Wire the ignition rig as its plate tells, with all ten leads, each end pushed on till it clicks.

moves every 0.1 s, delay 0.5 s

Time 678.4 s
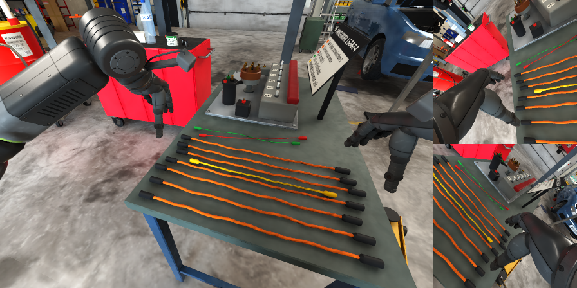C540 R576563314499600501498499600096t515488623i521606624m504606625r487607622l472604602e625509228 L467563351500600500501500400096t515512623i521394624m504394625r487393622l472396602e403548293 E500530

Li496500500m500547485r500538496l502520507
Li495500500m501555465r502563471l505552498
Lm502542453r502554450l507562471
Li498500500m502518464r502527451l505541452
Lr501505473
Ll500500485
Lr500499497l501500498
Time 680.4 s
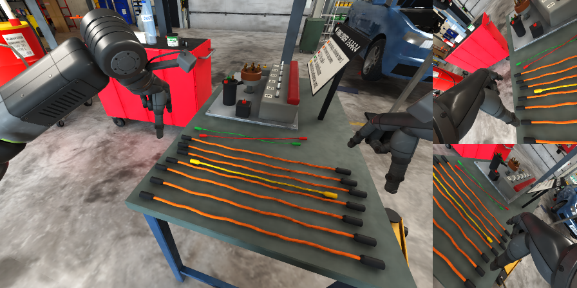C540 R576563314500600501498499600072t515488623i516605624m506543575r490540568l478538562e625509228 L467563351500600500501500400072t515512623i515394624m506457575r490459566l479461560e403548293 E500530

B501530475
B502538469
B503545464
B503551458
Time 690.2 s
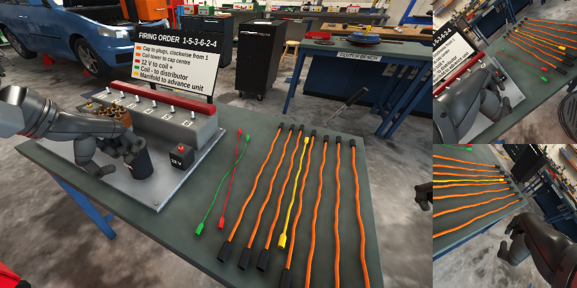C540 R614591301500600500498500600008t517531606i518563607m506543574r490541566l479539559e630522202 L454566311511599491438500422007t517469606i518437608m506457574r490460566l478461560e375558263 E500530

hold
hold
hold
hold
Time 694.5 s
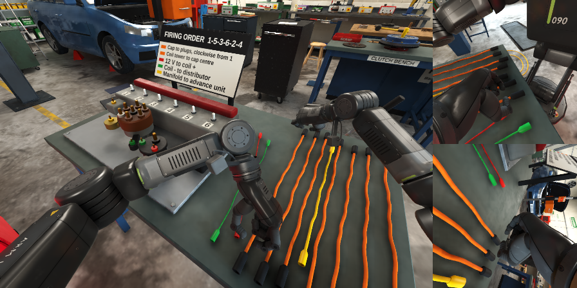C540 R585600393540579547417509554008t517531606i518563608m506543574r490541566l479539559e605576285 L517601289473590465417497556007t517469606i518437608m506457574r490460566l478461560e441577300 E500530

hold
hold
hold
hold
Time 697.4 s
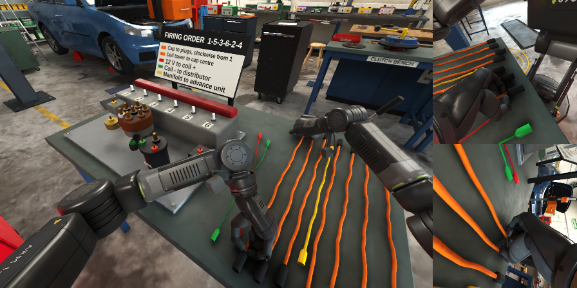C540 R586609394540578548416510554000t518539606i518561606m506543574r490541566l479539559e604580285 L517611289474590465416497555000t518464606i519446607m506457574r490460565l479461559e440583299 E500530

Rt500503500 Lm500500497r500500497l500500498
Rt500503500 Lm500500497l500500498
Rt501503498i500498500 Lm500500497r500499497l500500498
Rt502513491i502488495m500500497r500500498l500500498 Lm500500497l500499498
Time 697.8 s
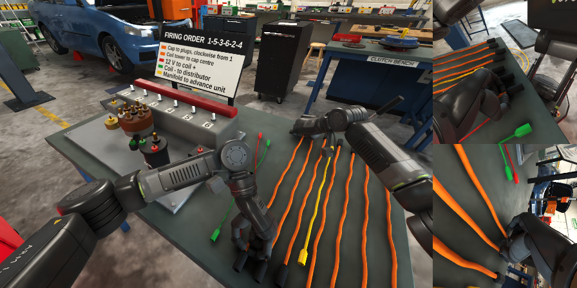C540 R586609394540578548416510554000t517540607i518561606m506543574r490541566l479539559e604580285 L517611289474590465416497555000t518462605i519446607m507457570r490460562l479461556e440583299 E500530

Rt504522483i504480488r500500497 Lm500499498
R499502499498500500500t505524479i505477485m500500497l500500497 L499499500502500500500m500499498r499499499
R500499498497500501500t505524480m500500497r500500497 L499497500503500499500l500499499
R499494497494501504500i505478486m500500497r500500497l501500498 L499491500506500496500m500499499r500499499
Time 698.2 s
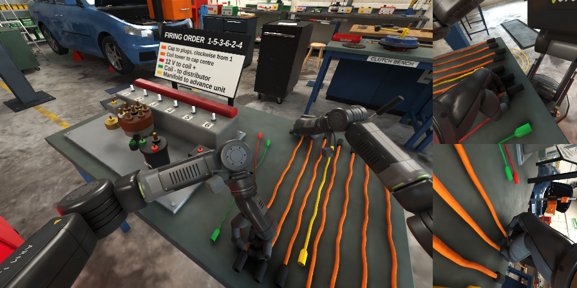C540 R586609394540578548416510554000t517541607i518561607m506543574r490541566l479539559e604580285 L517611289474590465416497555000t518462605i519446607m507457566r490460559l479461553e440583299 E500530

R498487496491501507500m500500497l501501498 L499485499509500493500t503476484i505523483r500499499l500499499e488490502
R495479493487501512500t504523482i504479488m500500497r500500497l500501498 L499479498515500489500t502480487i504520486m500499499r500499498l500499499
R492474490483501516500t503519486i504482491m500500497l500500498 L498476498520500485500t502484490i504517489m500499498l500499498
R489473486479502520500t502515489i502486493m500500497r500501497l500500498 L498472498524501481500t501487493i503514492r500499498l500499499
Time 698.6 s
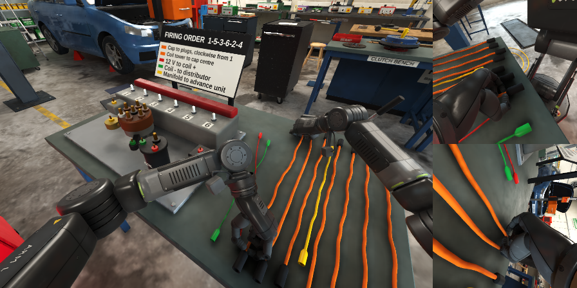C540 R586609393539579546416510554000t518542605i519560605m506543571r490540563l479540556e604579286 L517611289474591467416496555000t518462605i519446607m507456563r490459557l479460552e439582298 E500530

R487471483477503522500t502514490i502487494m500500497r500501497l500501498 L498469498526501480500t501488494i502513493r500499499
R485467478477505522500t502517488i501485492m500500497l500501498 L499463499528500479500m500500501r500499500
R483464473477507520500t501519486i499483491m500501498r500501498 L499459499528499480500t501487493i503513492l500500501
R481461469478508519500l500501499 L499455500528499481500m500501501
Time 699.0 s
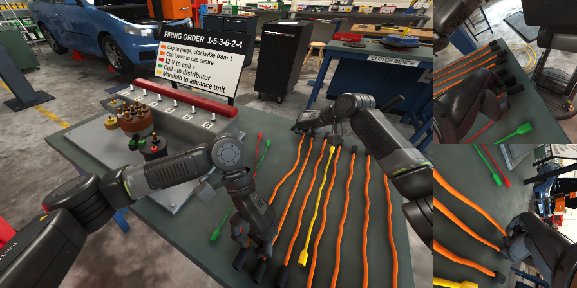C540 R584604390527592530416507553000t518542606i518560606m507543567r490540559l479540554e600572290 L517604289488598486416497554000t518462605i519446608m507454562r490458555l478458550e432578299 E500530

R479459468479509518500t503517488i503485492m500502499r499501499l500501499 L498454503527499482500r500500501
R477459468480511517500t502513491i502489495r499501499e511498495 L493458512524499484500
R474461469481514517500t503516489i503486493r500502499 L487465522520499487500
R468466472484519516500t503518487i503484491r500501500 L481473534515498491500
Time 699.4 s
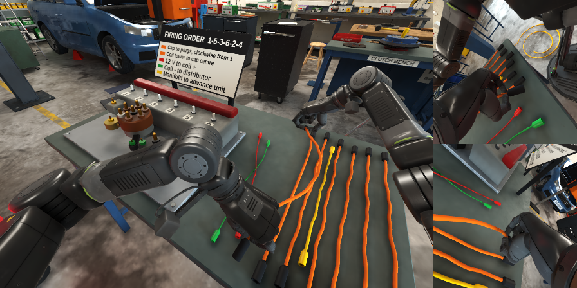C540 R578591381498600497419500558000t518542606i518559606m507544563r490541556l478541551e593561296 L519589291516596525416500554000t518463606i519447608m507454562r490457555l478458550e422574297 E500530

R462471476488524514500t504521484i504482489 L476479543511498493500l501500500
R455475478491529512500t504523482i504480487 L473483549509498495500
R450477479494532510500t505525480i505478486 L471484551508497495500
R447478480496534510500t504524481i504479487 L471484551508497495500
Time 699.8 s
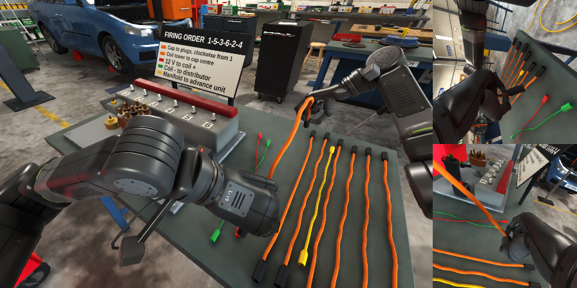C540 R568575367471592472429499571000t517542606i518559606m507546562r490543555l478542550e598560294 L517572297535575556415500553000t518463606i519447608m507455562r490457556l478458551e414570296 E500530

R446479480497535511500t504521484i504481489 L471484551508497495500
R446480480498535511500t503517488i503484492 L471485551509498496500
R446480480499534511500t503519486i503483491 L472484551509498496500
R448479482501532511500t504521484i504481489 L473485548508497496500
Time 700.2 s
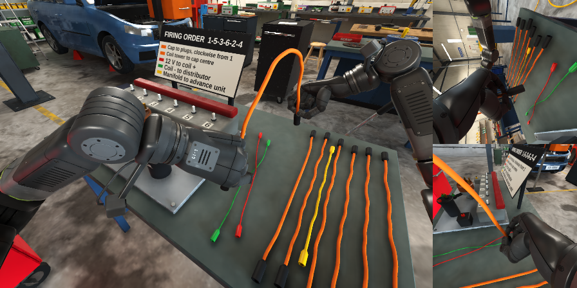C540 R550564358446581478461499592000t518542606i519559606m507546562r490543556l478542550e606571286 L507563316539564567413500550000t518463606i519447608m507455562r490457556l478458551e403571290 E500530

R452481483502530510500t504524481i504479486 L475486545507497496500
R462484486502525508500t504525480i504478486 L480488536506498497500e500498500
R474488490501518505500 L487492524504499498500
R487493494501510503500t504522483i504480488m500499501 L494494512503499499500
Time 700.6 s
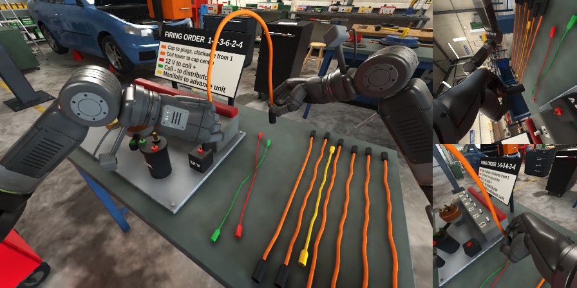C540 R527556351430571507509499600000t518542606i519559606m507546562r490543556l478542550e606574286 L495557338540553575412500547000t518463606i519447608m507455562r490457556l478458551e399572287 E500530

R495497497t503520485i503482490l500499501
Rt503516489i503485493
Rt502512492i502489495m500500499l501500500 L501499498
Ri502490496
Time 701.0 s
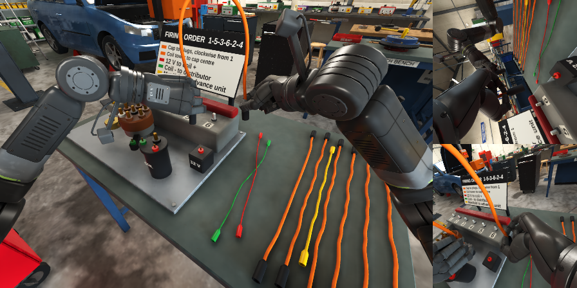C540 R512549347429563533543500590000t518542606i519559606m507546562r490543556l478542550e594571294 L487552354540545580411501545000t518463606i519447608m507455562r490457556l478458551e400572287 E500530

Rt502512492
hold
R502500499m500500501 L501499499
L502499499
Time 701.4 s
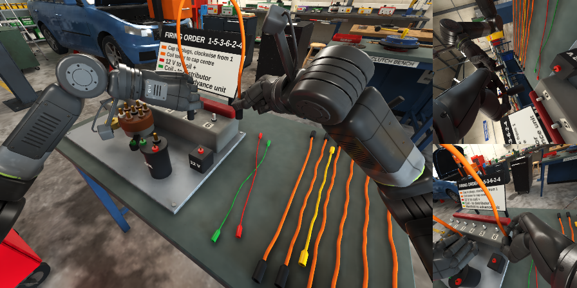C540 R510549346430561536546500589000t517542606i518559606m507545563r490543556l478541551e592570295 L486552355540544580410500544000t518463606i519447608m507455562r490457556l478458551e400572287 E500530

hold
R500499499
hold
hold
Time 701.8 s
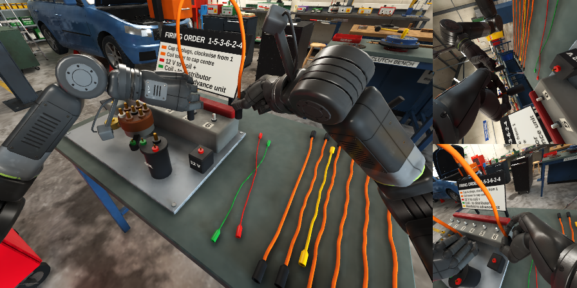C540 R510549346430562536546500589000t518541606i520559606m507545562r490543556l478542551e592570295 L486552355540544581410500544000t518463606i519447608m507455562r490457556l478458551e400572287 E500530

hold
hold
B500502499
B500503498
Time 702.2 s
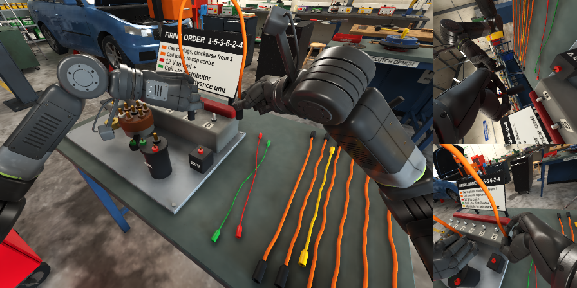C540 R511549346430562536545500589000t518541606i520559606m507545563r490543556l478542551e593571295 L486552355540544581410500544000t518463606i519447608m507455562r490457556l478458551e400572287 E500530

B500504498
B500504498
B500505497
B500505496
B500506496
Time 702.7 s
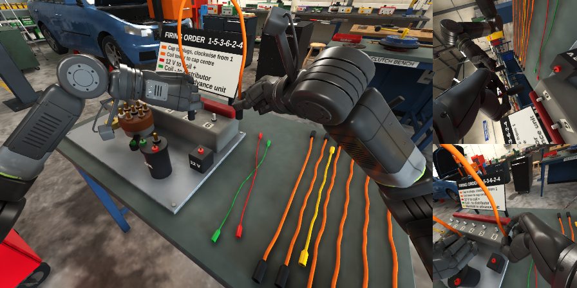C540 R511549346430561536545500589000t518541606i520559606m507545563r490543556l478542551e592571295 L486552355540544580410500544000t518463606i519447608m507455562r490457556l478458551e399572287 E500530

B500507495
B501508495
B501509495
B500509495
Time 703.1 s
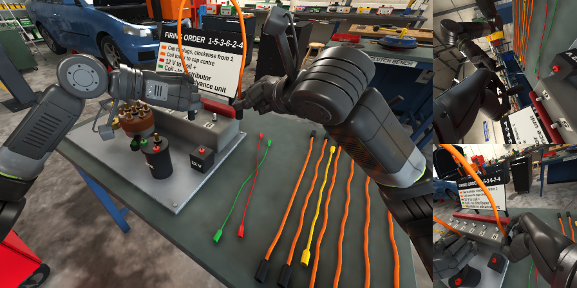C540 R511549346430562536545500589000t518541606i520559606m507545563r490543556l478542551e592571295 L486552355540544580410500544000t518463606i519447608m507455562r490457556l478458551e400572287 E500530

B500509494
B500510493
B501510493
B500511493
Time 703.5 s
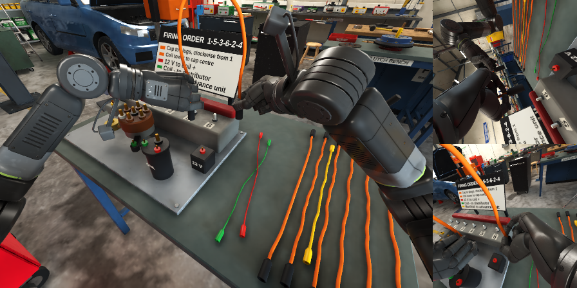C540 R511549346430561536545500589000t518541606i520559606m507545563r490543556l478542551e592571295 L486552355540544581410500544000t518463606i519447608m507455562r490457556l478458551e399572287 E500530

B500511493
B500511493
B501511493
B501511493
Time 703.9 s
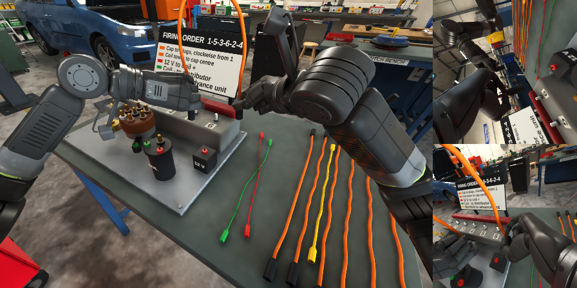C540 R511549346430561536545500589000t518541606i520559606m507545563r490543556l478542551e592571295 L486552355540544581410500544000t518463606i519447608m507455562r490457556l478458551e399572287 E500530

B501511493
B500511493
B500512493
B500512493
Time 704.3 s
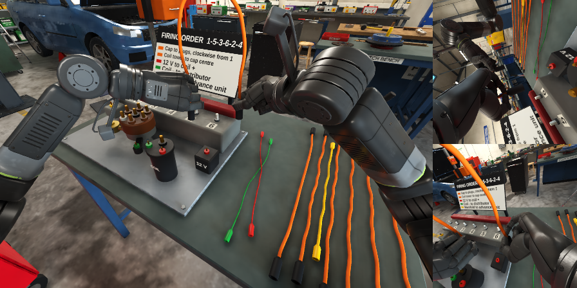C540 R511549346430562536545500589000t518541606i520559606m507545563r490543556l478542551e592571295 L486552355540544581410500544000t518463606i519447608m507455562r490457556l478458551e399572287 E500530

B501511493
B500510493
B500510493
B500509494
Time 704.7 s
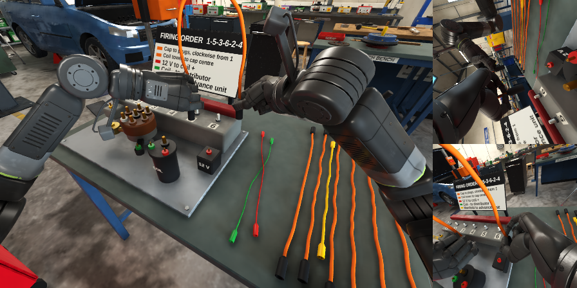C540 R511549346430562536545500589000t518541606i520559606m507545563r490543556l478542551e592571295 L486552355540544580410500544000t518463606i519447608m507455562r490457556l478458551e399572287 E500530

B501509495
L500499499 B501509495
B500508495
B500507495
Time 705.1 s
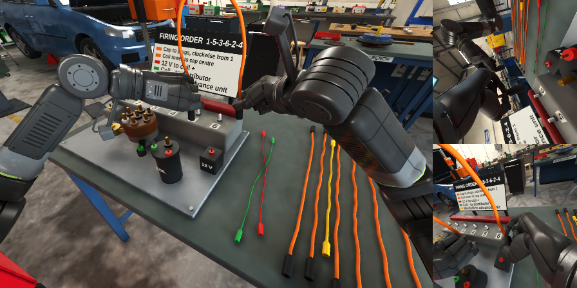C540 R511549346430562536545500589000t518541606i520559606m507545563r490543556l478542551e592571295 L486552355540544580410501544000t518463606i519447608m507455562r490457556l478458551e399572287 E500530

B500507496
B500506496
B500505497
B500504497
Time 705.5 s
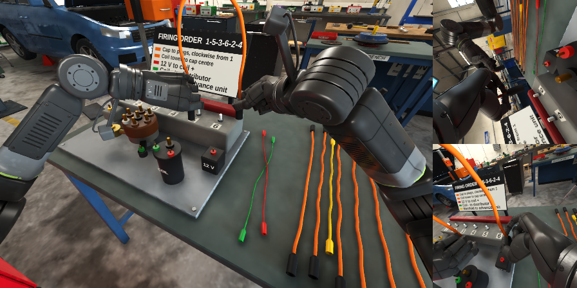C540 R511549346430562536545500589000t518541606i520559606m507545563r490543556l478542551e592571295 L486552355540544580410500544000t518463606i519447608m507455562r490457556l478458551e399572287 E500530

B500504497
B500503498
hold
B500501500
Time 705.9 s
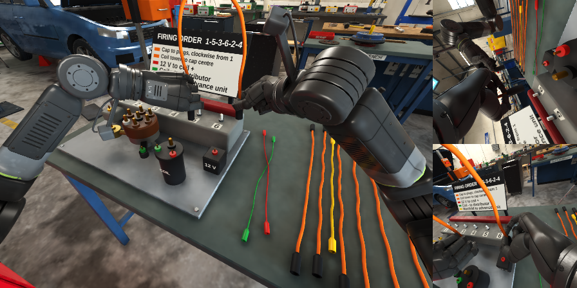C540 R511549346430562536545500589000t518541606i520559606m507545563r490543556l478542551e593571295 L486552355540544580410501544000t518463606i519447608m507455562r490457556l478458551e400572287 E500530

hold
B500501499
B500501499
B501502498
